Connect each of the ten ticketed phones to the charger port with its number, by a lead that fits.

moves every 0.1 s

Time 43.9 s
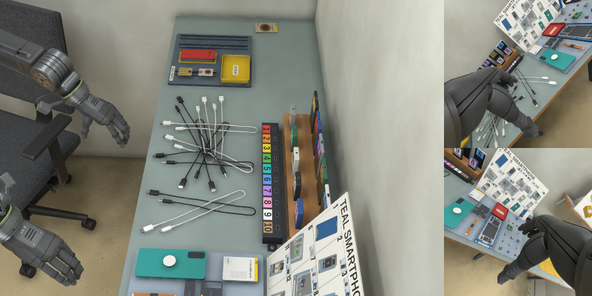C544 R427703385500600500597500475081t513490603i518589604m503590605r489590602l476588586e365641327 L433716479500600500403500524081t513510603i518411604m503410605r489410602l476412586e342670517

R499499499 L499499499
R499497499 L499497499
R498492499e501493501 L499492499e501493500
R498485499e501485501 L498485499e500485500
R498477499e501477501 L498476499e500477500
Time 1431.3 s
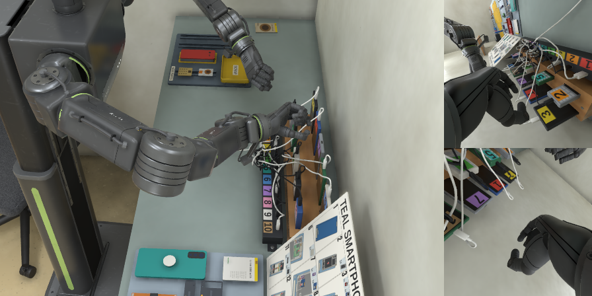C544 R555708481597514479521500598009t514524590i515555591m505536563r492534556l482533550e476663408 L538724544584553488518494598011t514477591i514444592m505464562r491466555l482467550e464682630

R493507474 L470510498507510523500
L470509498507510523500
R498501496 L470510497507510523500
L471511497507511523500
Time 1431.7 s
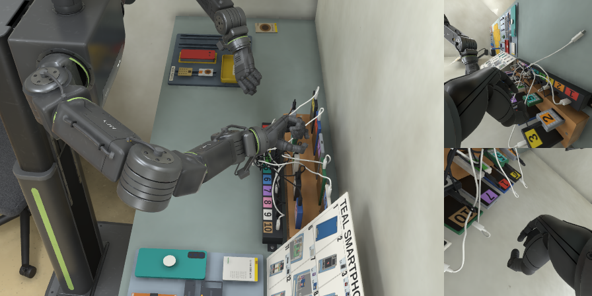C544 R553710472597514479521499598009t514524590i515555591m505536563r492534556l482533550e471665404 L527729543564575484531493595011t514477591i514444592m505464562r491466555l482467550e465678630

L472512496507511523500
L474514495508511522500
L475516493508510522500
L477519492509510521500
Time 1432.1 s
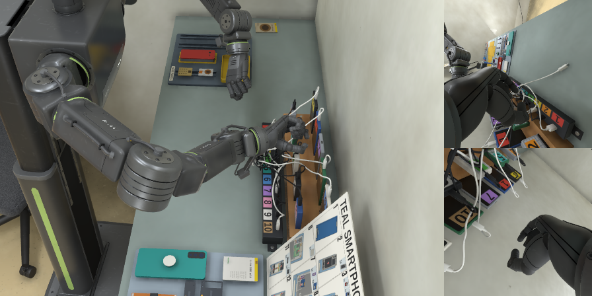C544 R553710472597514479521500598009t514524590i515555591m505536563r492534556l482533550e471665404 L517734542541590485544495590011t514477591i514444592m505464562r491466555l482467550e470679627

L479521491510510521500
L481524490511511520500
L484527489512511520500
L486529487512512519500
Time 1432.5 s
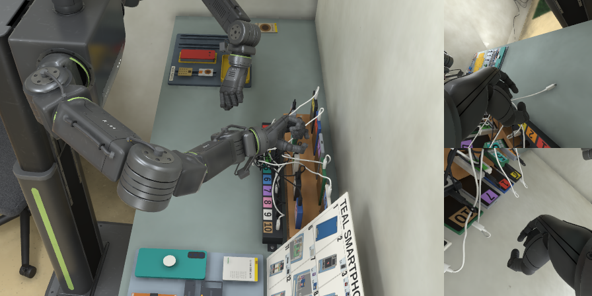C544 R553710472597514479521500598009t514524590i515555591m505536563r492534556l482533550e471665404 L510742539518598492555497583011t514477591i514444592m505464562r491466555l482467550e478683620

L489533486513512518500e532515461
L491536484513512517500
L493538483514512516500e532516450
L493539482514512516500e531513445
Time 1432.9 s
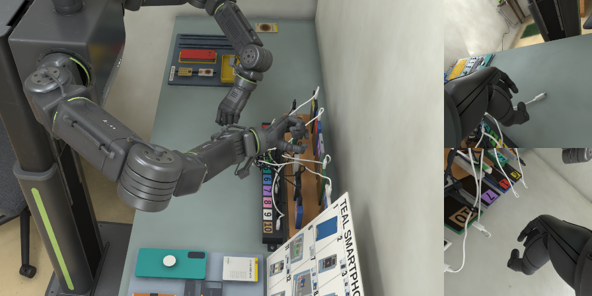C544 R553710472597514479521500598009t514524590i515555591m505536563r492534556l482533550e471665404 L507754534497600505567498574011t514477591i514444592m505464562r491466555l482467550e488688607

L495537483513512515500e529510442
L496532485511510513500e524507446
L497521490507507508500
L498510495504504504500
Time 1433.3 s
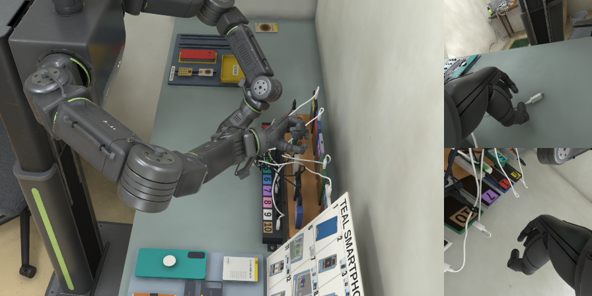C544 R553710472597514479521499598009t514524590i515555591m505536563r492534556l482533550e471665404 L505765530482596520575501566011t514477591i514444592m505464562r491466555l482467550e497691590

hold
hold
hold
hold
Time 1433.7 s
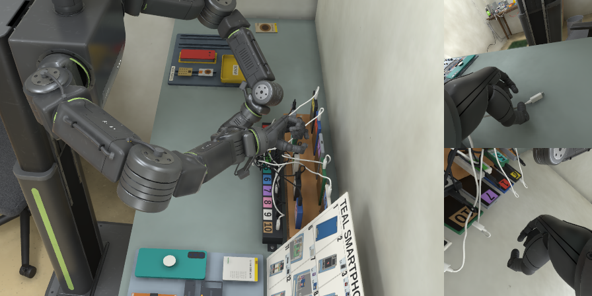C544 R553710472597514479521500598009t514524590i515555591m505536563r492534556l482533550e471665404 L505766529482596521576500565011t514477591i514444592m505464562r491466555l482467550e497692588

hold
hold
R499499501 L499500501
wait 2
L495503506500498500500t500499499i500502499e500497503
L491508510500497499500t501496498i501504498m500500498r500500498l500500499e499495507
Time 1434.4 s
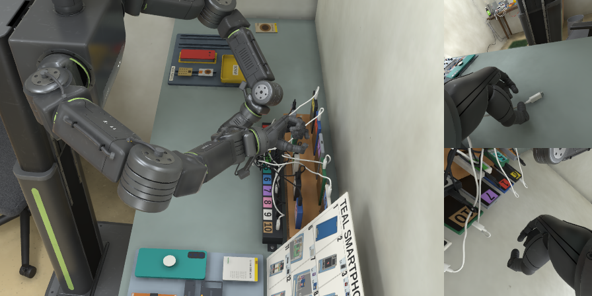C544 R553710472597514479521499598009t514524590i515555591m505536563r492534556l482533550e471665404 L504767530481596521576500565010t514477591i514445591m505464562r491466555l482467550e497691589

L488514513500496499500t500499500i500501500m499500500r501500500l501500500e497497510
R499499501 L489517512t500497499i500502499m500500499r500500499l500500499
L492517508t500501501i500499501m500500501r500500501l500500501
L495515505500499500500t500499500i500502500l500499500
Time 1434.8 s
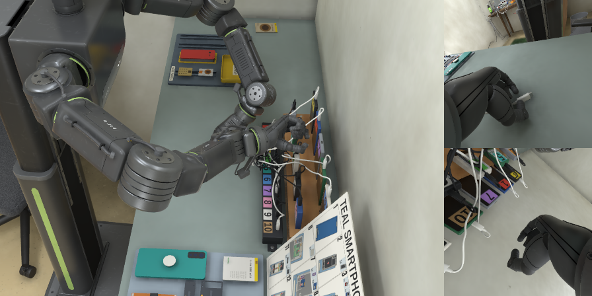C544 R553710472597514479521500598009t514524590i515555591m505536563r492534556l482533550e472665404 L502772534482596520574500568007t515475590i515446591m505464562r492466555l482467550e496691592

L498512502t500501501i500499501l500500501
L499509500
L499505500t500501500
hold
